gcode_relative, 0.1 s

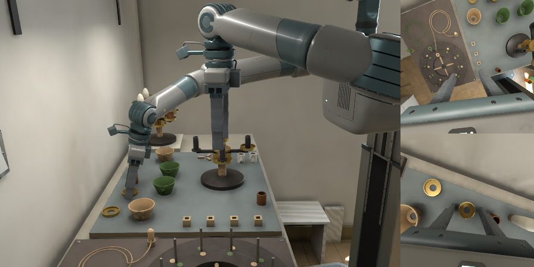R 836 -11 33, 26 0 -97, 0 -100 0, 74. L 595 300 294, 0 0 -100, -36 -93 0, 70. Base. Camera 760 1056 564, -15 -94 -31, -99 16 -3

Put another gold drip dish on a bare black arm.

T1 G91 G1 X-0.3 Y0.5 Z-0.5 A0.0 B0.0 C0.0 S29.7
